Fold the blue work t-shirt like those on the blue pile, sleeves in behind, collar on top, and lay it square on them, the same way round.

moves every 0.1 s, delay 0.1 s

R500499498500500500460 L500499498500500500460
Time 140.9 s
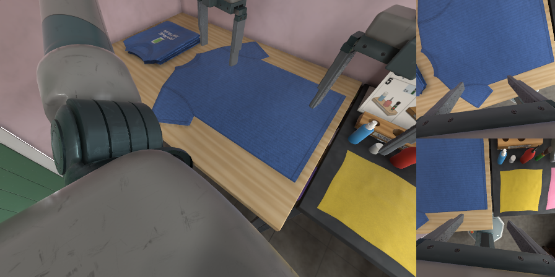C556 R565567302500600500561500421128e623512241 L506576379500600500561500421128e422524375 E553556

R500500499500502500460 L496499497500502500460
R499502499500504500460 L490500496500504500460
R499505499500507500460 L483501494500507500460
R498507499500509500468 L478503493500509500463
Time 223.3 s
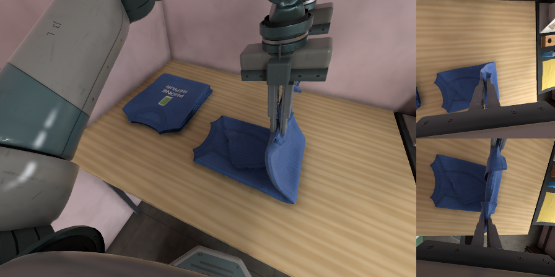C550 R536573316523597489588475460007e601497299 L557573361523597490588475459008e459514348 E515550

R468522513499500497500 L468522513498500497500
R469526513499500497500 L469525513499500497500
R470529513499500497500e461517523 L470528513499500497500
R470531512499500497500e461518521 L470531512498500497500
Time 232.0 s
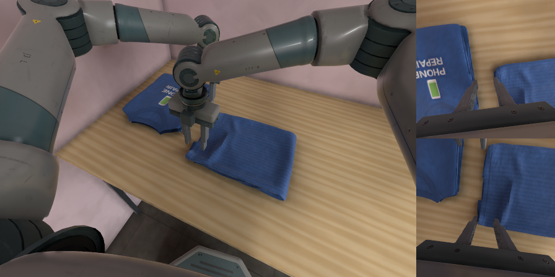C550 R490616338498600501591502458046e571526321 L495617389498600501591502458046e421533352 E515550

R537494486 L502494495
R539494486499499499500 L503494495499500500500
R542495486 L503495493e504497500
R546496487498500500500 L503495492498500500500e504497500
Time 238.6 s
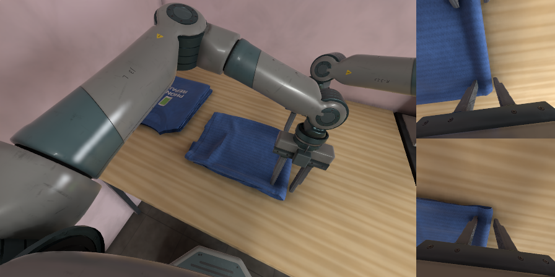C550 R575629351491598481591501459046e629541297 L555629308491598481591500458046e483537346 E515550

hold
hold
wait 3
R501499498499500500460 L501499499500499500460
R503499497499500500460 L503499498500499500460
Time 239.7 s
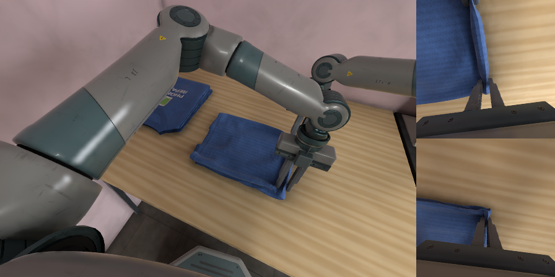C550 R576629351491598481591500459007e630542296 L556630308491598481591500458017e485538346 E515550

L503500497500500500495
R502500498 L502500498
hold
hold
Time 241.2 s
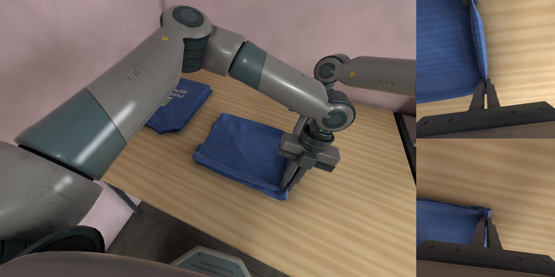C550 R577628350491598481591500458006e631541296 L557629307492598481591500458007e486538345 E515550

R497482501 L496482500
R496480501499500498500 L495480501499500498500e490488502
R495479502499500498500 L495479501499500498500
R495478502499500498500 L495477502499500498500
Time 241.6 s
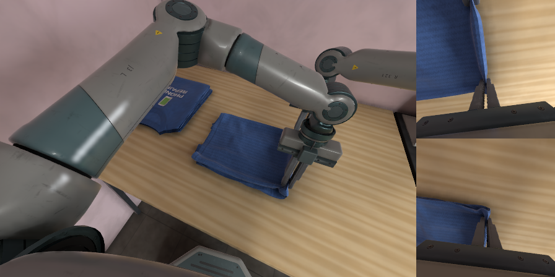C550 R577623350493598481591498458006e630539296 L557624307493598480591498458007e483535346 E515550

R494476502499500497500e490486506 L494475501499500498500
R493474502e489483506 L493473502499500497500
R492472502499500497500 L492472502
R491470503 L491471503499500498500
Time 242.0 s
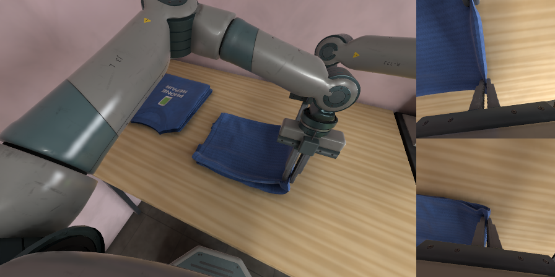C550 R575616351495598479591496458006e627534297 L555616308496598479591495458007e479530346 E515550

R490469503499500497500 L490469503499500498500
R489467504 L488467504499500498500
R487466505499500497500 L487466504499500497500
R486465505499500497500 L485465505498500497500
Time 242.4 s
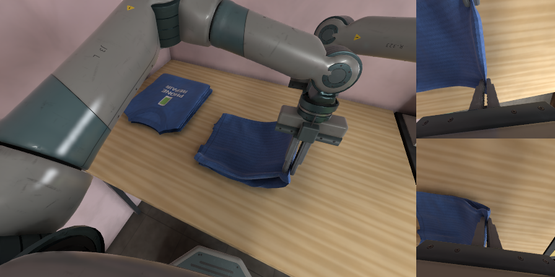C550 R573607352498598478590493458006e624528299 L553606309498598478591492458007e473525347 E515550

R485464506498500497500 L484465506
R484464506 L483465506498500498500
R483464507499500498500 L483465506499500498500e474484501
R482465507499500497500 L483465506499500497500e474484500
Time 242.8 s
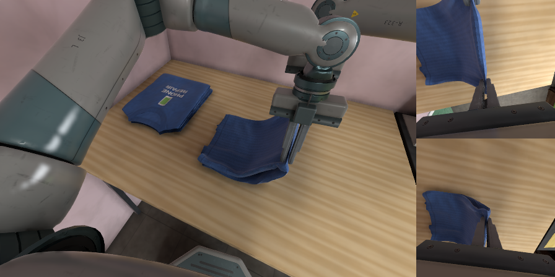C550 R568596354500597477590490458006e618523301 L548596311501597477590489458007e466520348 E515550

R482466507499500497500 L482466507
R481467507e473483510 L481468507499500498500
R482469507499500498500 L480469508
R481470508 L481470507499500499500
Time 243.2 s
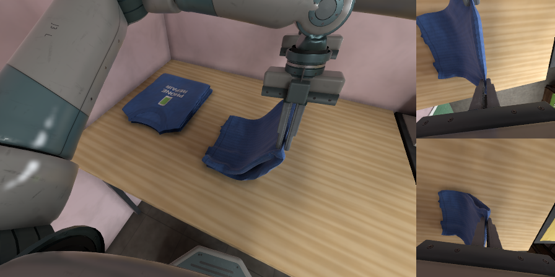C550 R563585357503597476590487458006e611517304 L543585314504597476590486459007e457515348 E515550

R481471508 L480471507499500499500
R480472508500500499500 L480472508
R480473508 L480474508499500499500
R479474508500500499500 L480475508
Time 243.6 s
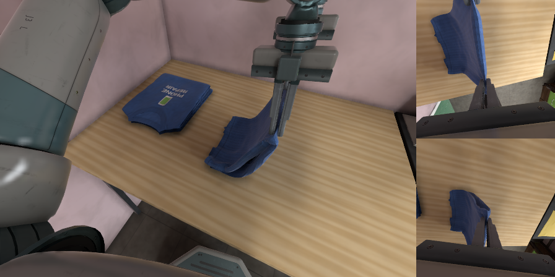C550 R557575360504597475590485458006e603512306 L537575316505597475590485459007e450511347 E515550

R480476508500500499500 L480476507
R481478507 L480477507500500499500
R482479507500500499500e469487506 L481479507
R483481506500500499500e469484504 L482481507
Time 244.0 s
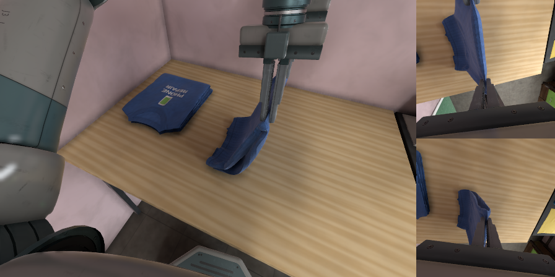C550 R551568363505597475590484458006e595509309 L531568319506597475590484459007e443509347 E515550

R484482506e469486505 L484483506
R485484506500500499500e472492505 L485484506
R487486505 L487486505
R489489504500500499500 L489488504499500499500
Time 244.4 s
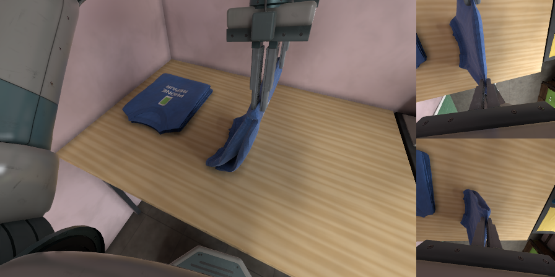C550 R545562365506596474589483458006e586504310 L525562322507596475590483459007e437507346 E515550

R493492502 L492492502
hold
R499497499 L499498499500500500500
hold
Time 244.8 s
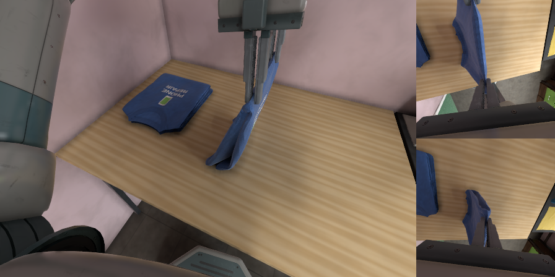C550 R543559366507596474589483458006e582503310 L522559323507596474589482459007e434507345 E515550

hold
hold
hold
hold
L501499498
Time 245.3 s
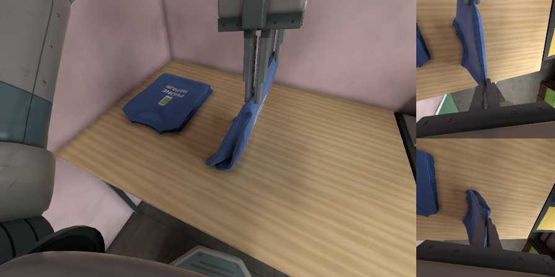C550 R542559366507596474589483458006e581503310 L522559323507596474589482459007e434507345 E515550

hold
hold
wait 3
R500497499 L500497498e500497500
R500491499e497495503 L500492498e500491500
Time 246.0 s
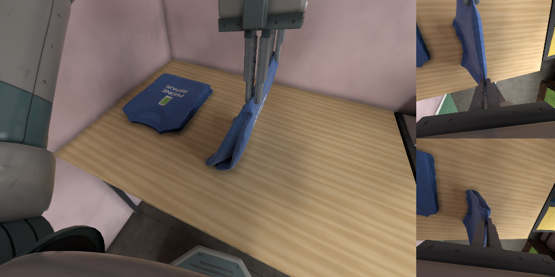C550 R542559366507596474589483458006e581503310 L522559323507596474589482459007e434507345 E515550

R500483499e497487503 L500483498e500483500
R500474498e497479502 L500474498e500477500
R500467498e496474502 L500467498e501472500
R500464498e495472502 L500464499e501470500
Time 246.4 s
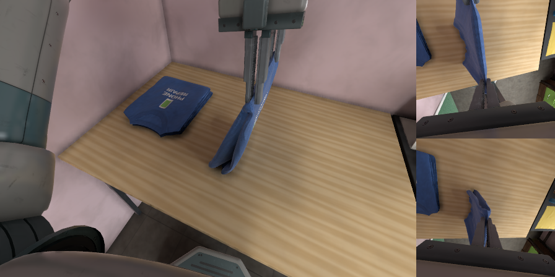C550 R542559366507596474589483458006e581504310 L522559323507596474589482459007e434507345 E515550

R500466499e496473502 L500466499e501471500
R500468499e496474502 L500468499e501472501
R500471499e497474502 L500471498e501474501
R500470498e497474502 L500470498e501474501
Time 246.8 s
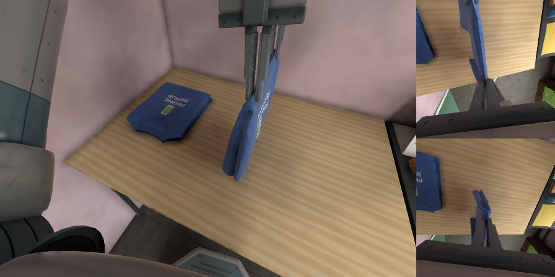C550 R542558366507596474589483458006e581504310 L522558323507596474589482459007e434506345 E515550

R501472498e497475502 L500472498e501475501
R501473498e497477502 L500473498e501476501
R501476499e498478503 L500476499e501477502
R500480499e499480503 L500480499e501479503
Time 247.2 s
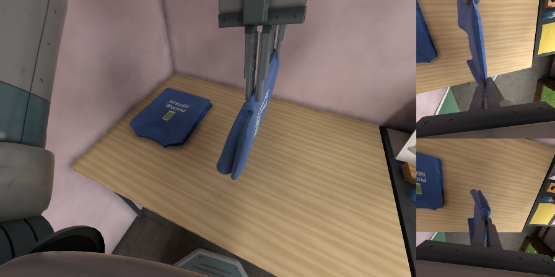C550 R542557366507596474589483458006e581504310 L522558323507596474589482459007e434506345 E515550

hold
hold
hold
hold
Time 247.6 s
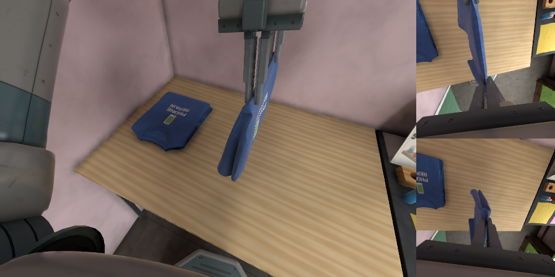C550 R542560366507596474589483458006e581503311 L522560323507596474589482459007e434506345 E515550

hold
hold
hold
hold
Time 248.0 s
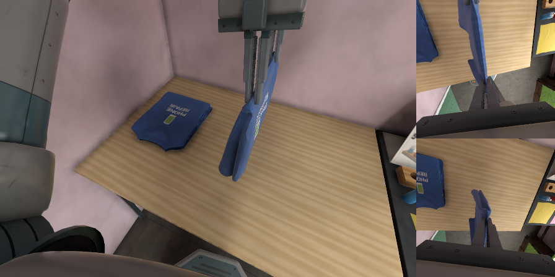C550 R542559366507596474589483458006e581503310 L522559323507596474589482459007e434506345 E515550

hold
hold
hold
hold
hold
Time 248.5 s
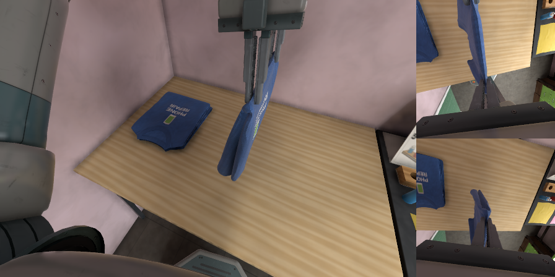C550 R542559366507596474589483458006e581503310 L522559323507596474589482459007e434506345 E515550

hold
hold
hold
hold
B502499502
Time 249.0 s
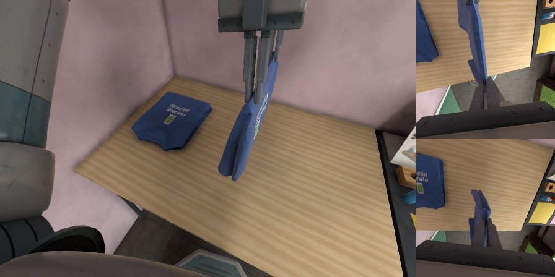C550 R542559366507596474589483458006e581503310 L522559323507596474589482459007e434506345 E515550

B509496508
B520492518
L502500501 B530488528
B539485535
